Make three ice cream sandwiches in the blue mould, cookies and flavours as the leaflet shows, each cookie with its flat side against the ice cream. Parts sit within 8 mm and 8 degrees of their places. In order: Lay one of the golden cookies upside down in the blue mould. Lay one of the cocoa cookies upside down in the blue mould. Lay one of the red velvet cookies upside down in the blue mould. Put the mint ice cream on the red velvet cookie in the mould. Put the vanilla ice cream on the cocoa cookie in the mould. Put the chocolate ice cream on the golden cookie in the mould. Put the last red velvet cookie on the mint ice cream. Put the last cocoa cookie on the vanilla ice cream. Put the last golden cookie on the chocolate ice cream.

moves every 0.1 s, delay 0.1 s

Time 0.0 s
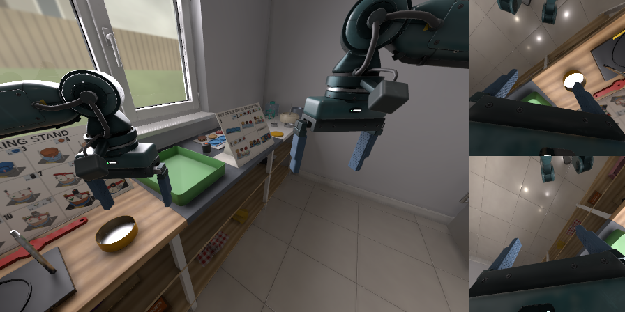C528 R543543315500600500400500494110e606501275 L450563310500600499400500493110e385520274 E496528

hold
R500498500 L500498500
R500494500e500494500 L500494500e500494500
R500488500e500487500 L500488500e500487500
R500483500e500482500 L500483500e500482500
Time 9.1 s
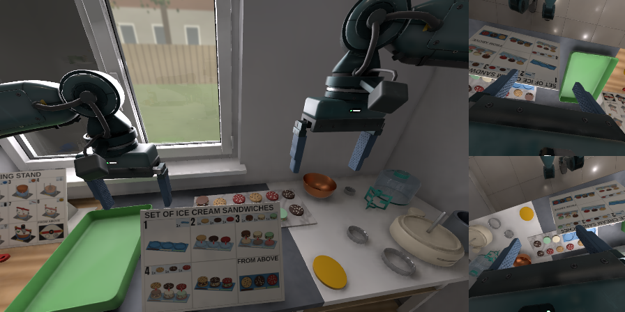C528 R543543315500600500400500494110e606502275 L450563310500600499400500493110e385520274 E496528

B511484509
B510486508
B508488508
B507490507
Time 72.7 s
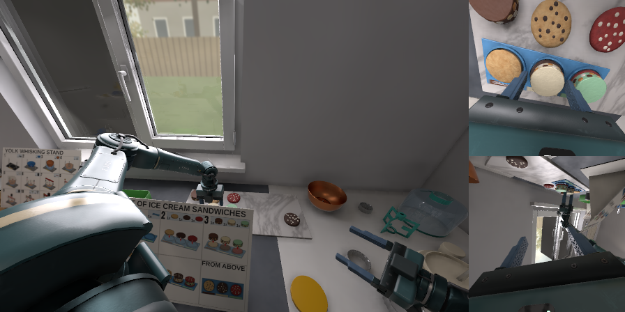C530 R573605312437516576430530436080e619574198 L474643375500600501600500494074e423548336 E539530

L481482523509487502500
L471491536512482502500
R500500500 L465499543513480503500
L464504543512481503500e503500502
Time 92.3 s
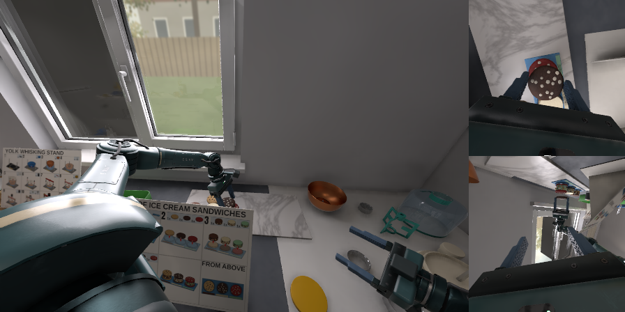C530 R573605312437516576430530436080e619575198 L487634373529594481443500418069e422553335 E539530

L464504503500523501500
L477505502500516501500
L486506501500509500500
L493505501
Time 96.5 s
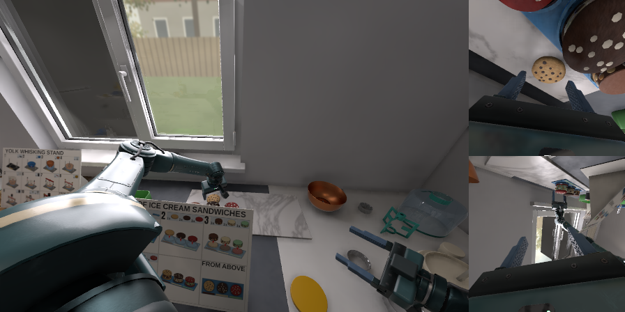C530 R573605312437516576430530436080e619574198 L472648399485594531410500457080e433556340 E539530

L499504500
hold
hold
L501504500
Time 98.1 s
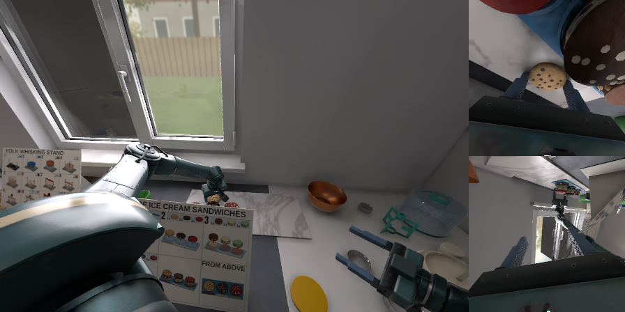C530 R573605312437516576430530436080e619574198 L472653399486594531410500457069e435558340 E539530

L499476499500497500500
L497466496500492500500
L490461490500482500500
L483463483500472500500
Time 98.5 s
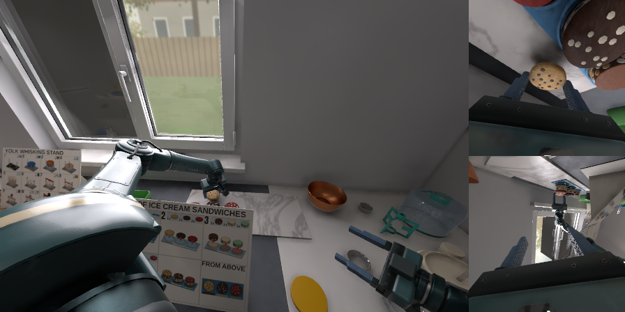C530 R573605312437516576430530436080e619575199 L472643398484594530412500452069e431553339 E539530

L476471476499467500500
L471482471499466500500
L470494469499465500500
L472504470499465500500
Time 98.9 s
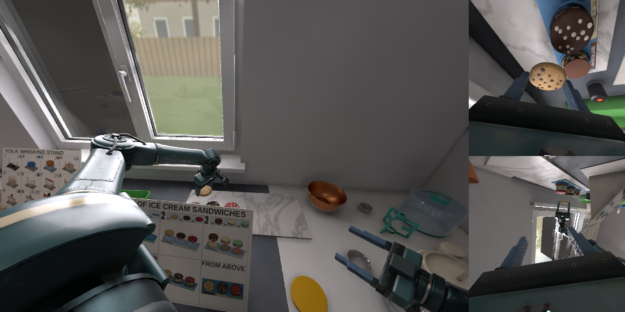C530 R573605312437516576430530436080e619575199 L462630389472594520443501418069e422549335 E539530

L477511477500470501500
L484514484500476501500
R500500500 L491514491500485500500
L495513495499492500500
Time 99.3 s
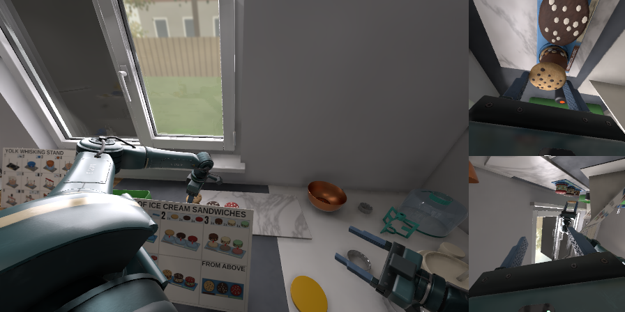C530 R573605312437516576430530436080e619575199 L452633379466594506485500401069e417550333 E539530

L498508498
L500504499
hold
L500501500
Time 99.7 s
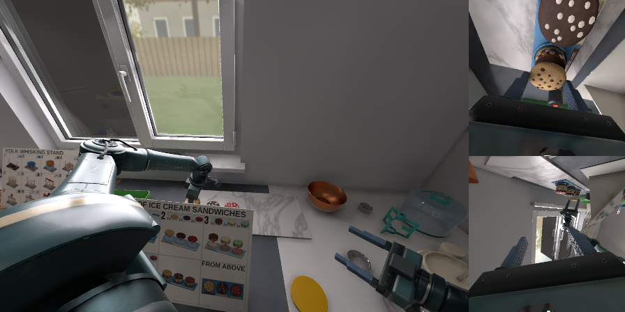C530 R573605312437516576430530436080e619575199 L451637377466594502492500400069e418551333 E539530

hold
hold
hold
L502505500
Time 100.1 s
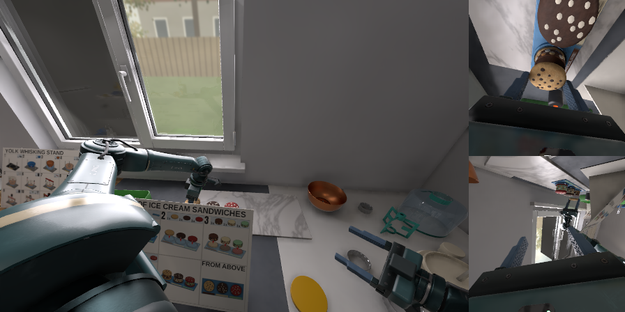C530 R573605312437516576430530436080e619575199 L451637377466594502492500400069e418551333 E539530

L503510499e506499504
L502511499
L501508500501500499511
L500505499
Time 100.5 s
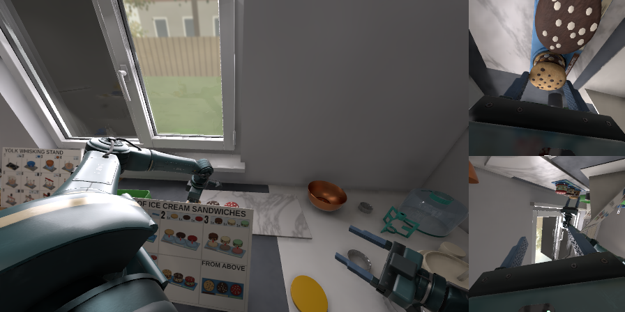C530 R573605312437516576430530436080e619574199 L451641377466594503492500400070e420551334 E539530

L500502499500500500500
L500501500
hold
hold
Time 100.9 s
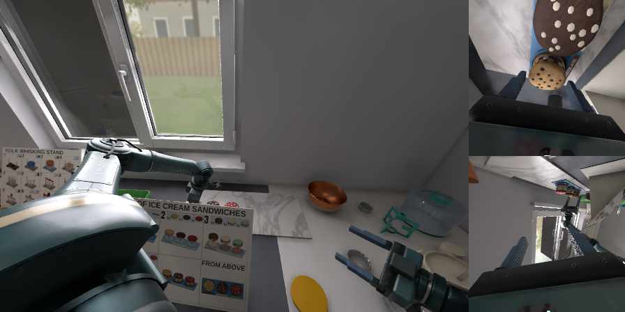C530 R573605312437516576430530436080e619574199 L451642377466594503492500400080e420551334 E539530

R501500499 L500494500
R502499499 L499488501
L494480505
L486475511
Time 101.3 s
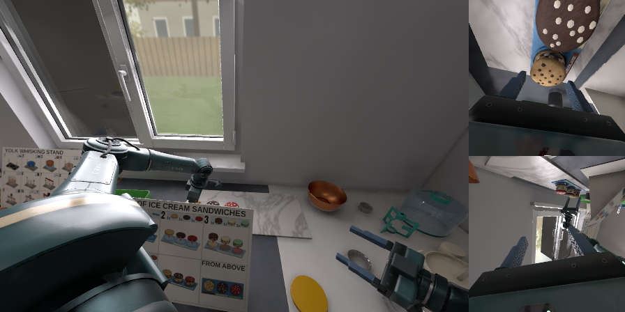C530 R573604312437516576430530436080e619574198 L450636378466594503492500400080e418550333 E539530

L475473520
L465474527
L461477530
L462480530
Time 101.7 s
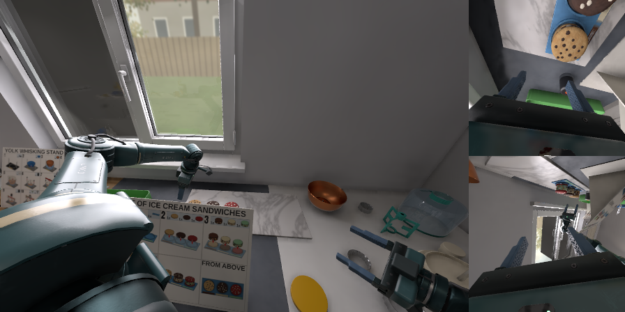C530 R573604312437516576430530436080e619574198 L437625389466594503492500400080e413547330 E539530

L468483526
L475488520
L483492514
L490495509
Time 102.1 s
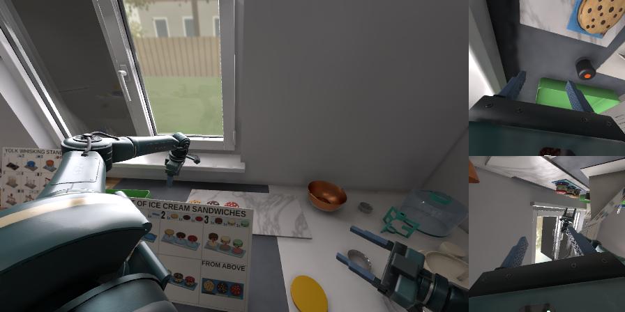C530 R573604312437516576430530436080e619574198 L425620398466594503492500400080e414547331 E539530

L495498504
hold
hold
hold
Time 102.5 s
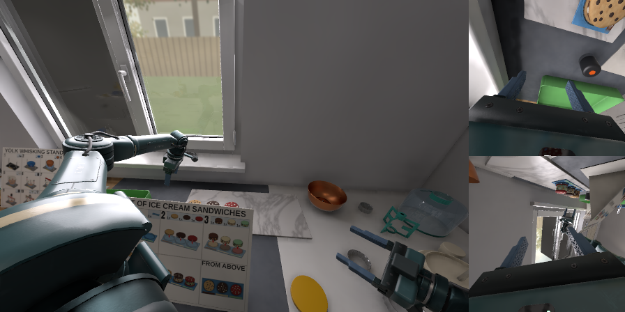C530 R573604312437516576430530436080e619574198 L424619399466594503492500400080e414547331 E539530

hold
hold
hold
hold
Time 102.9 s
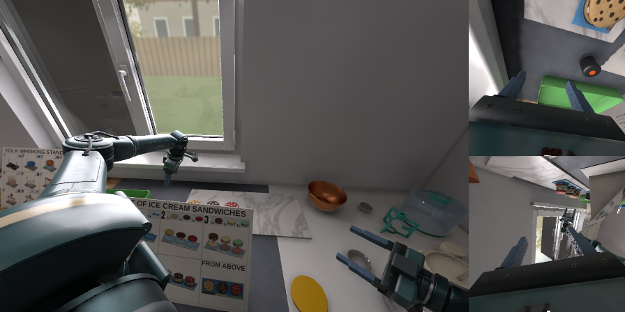C530 R573604312437516576430530436080e619574198 L424619399466594503492500400080e414547331 E539530

hold
hold
hold
hold
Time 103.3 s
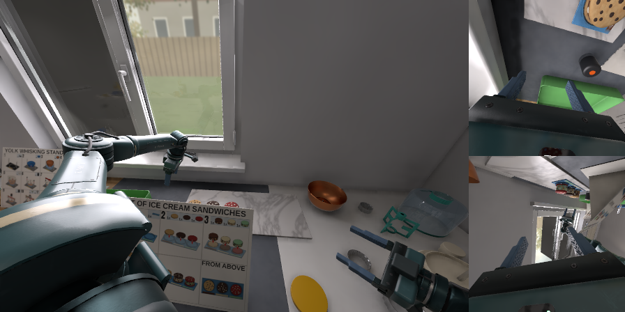C530 R573604312437516576430530436080e619574198 L424619399466594503492500400080e414547331 E539530

done
